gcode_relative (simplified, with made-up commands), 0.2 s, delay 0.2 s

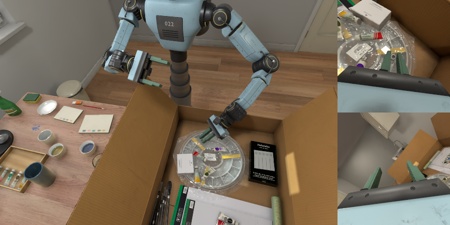R 512 128 468, 21 97 8, 78 -12 -61, 70. L 473 285 57, 49 -58 -65, -76 -65 0, 16. Camera 990 373 906, -57 -28 -77, -35 93 -8

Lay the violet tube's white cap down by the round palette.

T2 G91 G1 X0.0 Y0.0 Z0.0 A0.0 B0.0 C0.0 S27.0
